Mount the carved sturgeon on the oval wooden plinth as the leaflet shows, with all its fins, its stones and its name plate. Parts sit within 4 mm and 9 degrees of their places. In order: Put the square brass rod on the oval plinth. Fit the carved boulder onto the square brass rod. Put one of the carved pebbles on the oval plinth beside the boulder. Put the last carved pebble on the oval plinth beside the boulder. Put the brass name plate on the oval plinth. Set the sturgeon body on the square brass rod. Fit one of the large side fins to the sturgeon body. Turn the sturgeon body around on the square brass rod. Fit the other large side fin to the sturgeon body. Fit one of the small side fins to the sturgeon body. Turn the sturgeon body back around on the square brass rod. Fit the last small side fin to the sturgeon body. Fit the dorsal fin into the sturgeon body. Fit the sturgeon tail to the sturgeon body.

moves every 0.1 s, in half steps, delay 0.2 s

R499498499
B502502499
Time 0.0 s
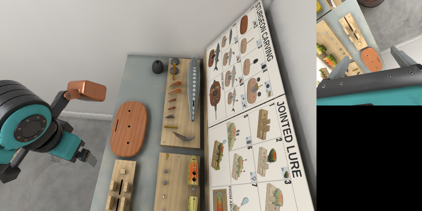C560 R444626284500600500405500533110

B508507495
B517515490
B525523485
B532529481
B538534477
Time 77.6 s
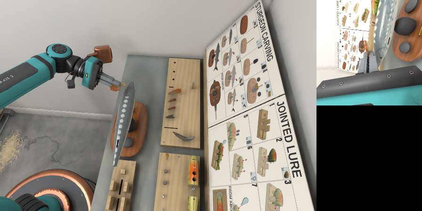C560 R459652355590527465463589474003

R499548456520534472500
R523530472511522485500
R522514485
R514504494501504499500
hold
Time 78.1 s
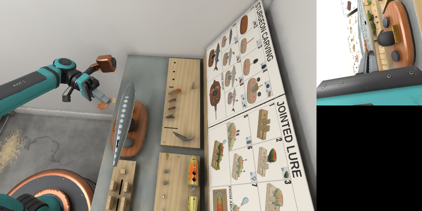C560 R451663345581513442486599501003

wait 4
R501500496
hold
hold
hold
R500496500
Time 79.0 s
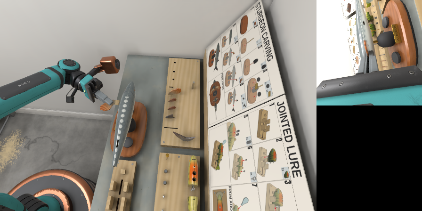C560 R453664344580512441486599502003

R504496498
R508498500
R511498497
R513500498503498500500
R512500495
R514500496
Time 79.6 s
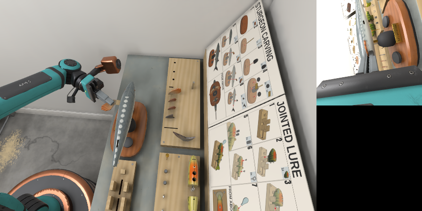C560 R454664345580512441486599502003

R514500496500500500500
R513498498
R511498497
R511498497
R511500497
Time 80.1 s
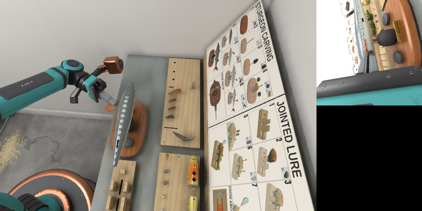C560 R457664344580513441486599503003

R511500497
hold
hold
R501498499
hold
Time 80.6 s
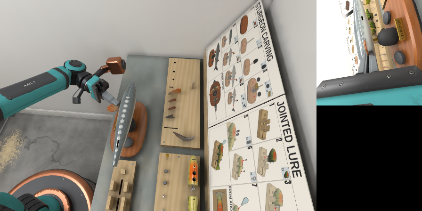C560 R459665344580513441486599503003

hold
R500498497500500500521
hold
hold
R499498499
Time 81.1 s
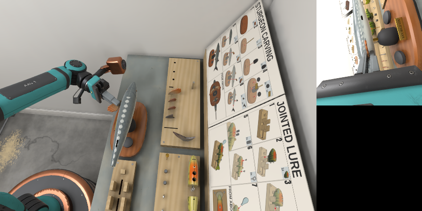C560 R460665344580513441486599503024

hold
hold
R486496504
R474494509
R460490515
R456488517501500501506
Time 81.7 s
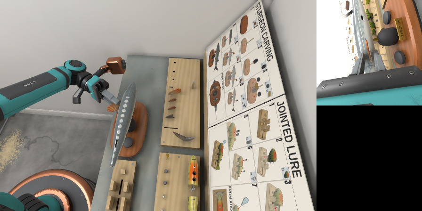C560 R459665344580513441486599503024

R460476515503498511500
R471464509507494525511
R498446496514490545500
R527436479519488560510
R549434469524486570500
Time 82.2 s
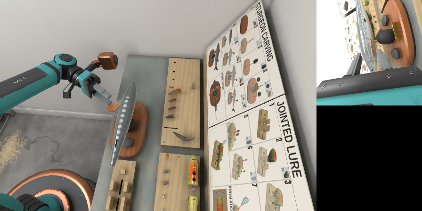C560 R451659347579524444474596505041

R553438464527482572508
R549448466529482572500
R541458467534482570505
R534472468535482569500
R525482469536484567504
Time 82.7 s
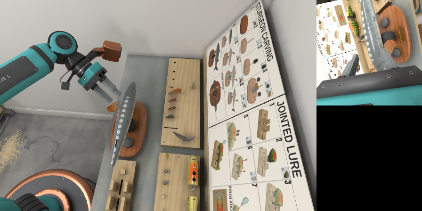C560 R461649341563565458433573514065

R518490471538484566500
R514500472538486566503
R511510472539486564500
R509520475537486560500
R506530481528490547500
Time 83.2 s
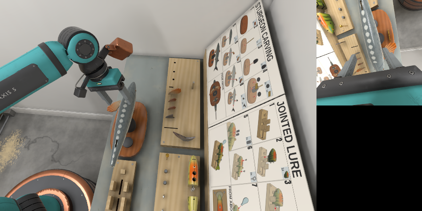C560 R466647335522597486404524517071

R502534489517494529500
R500526494508498515500
R497514497
hold
hold
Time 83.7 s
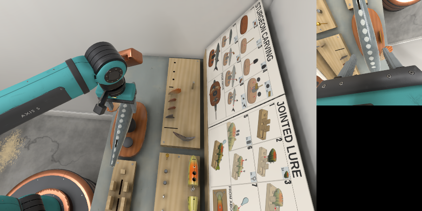C560 R467653332500600500401500514071

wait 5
R497496500
hold
hold
hold
R496512499
R496528499500500500496
R496546499
R497554497
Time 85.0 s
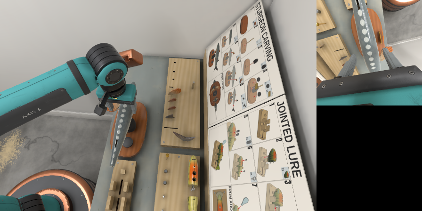C560 R467654332500600500401500514071

R499552499501502499500
R499544499
R497526500
R496512499500500500497
hold
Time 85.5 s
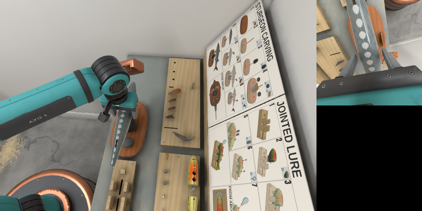C560 R467665332500600500401500515067

R499498499500500500460
R499498499500500500460
R499498499500500500490
R497498500500500500490
R497498500500500500490
hold
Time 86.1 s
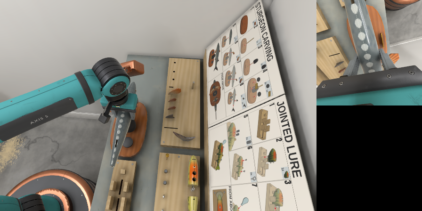C560 R467666332500600500401500515052

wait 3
R499484499
R499470499
R499454499
R497446497501502499500
R497446500501512499500
R497452500500530500500
R497466500500560500500
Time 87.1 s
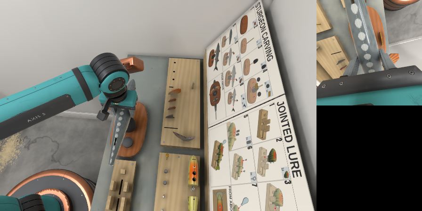C560 R467659332500600500401500515052

R499478499500588500500
R499486499500610500500
R499492499499620499500
R497494500499622499500
R497496500499624499500
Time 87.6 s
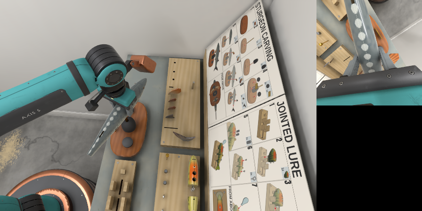C560 R467654332500600501423500564052

R496496499500624500500
R497496497500626500500
R499498499500626500500
R497498500500626500500
R497498500500624500500
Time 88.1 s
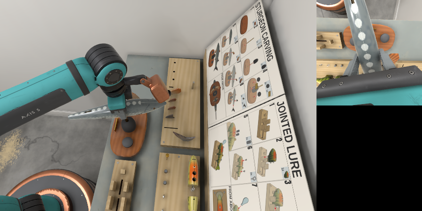C560 R467654332500600500503500600052

R497498500500624500500
R499500499500626500500
R499500499500626500500
R497500500500622500500
R497500500500614500500
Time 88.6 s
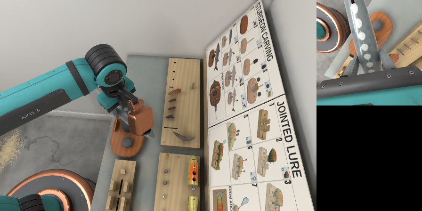C560 R467654332501600500575499566052

R497500500500592500500
R499498499500568500500
R499496499500538500500
R499496499501518501500
hold
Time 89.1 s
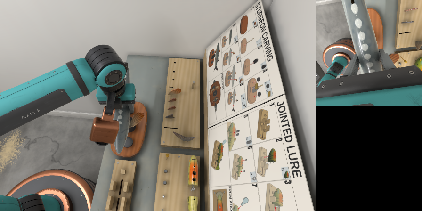C560 R467655332501600500600499492052

hold
hold
hold
R496500499500502500500
R496506499
R496510499
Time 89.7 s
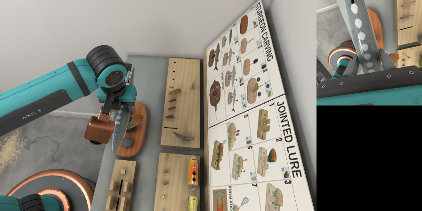C560 R467655332500600500599500488052

R497510500
R497510500
R499510499
R499512499
R499512499
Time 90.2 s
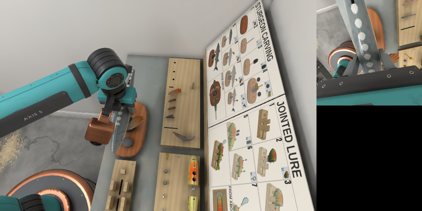C560 R467657332500600500599500487052

R497512500
R497512500
R497510500
R499510499
R499510499
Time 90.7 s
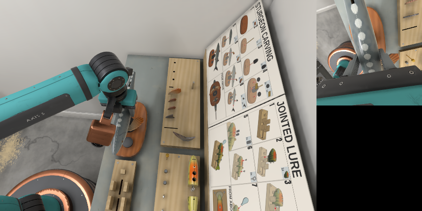C560 R467661332500600500599500487052

R499512499
R497512500
R497512500
R497510500
R499508499
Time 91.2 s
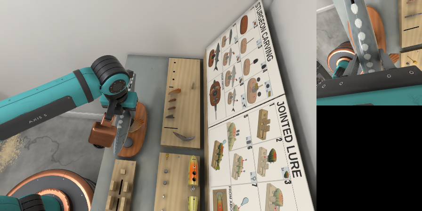C560 R467664332500600500599500487052

R499504499
hold
hold
R497498500501500499520
hold
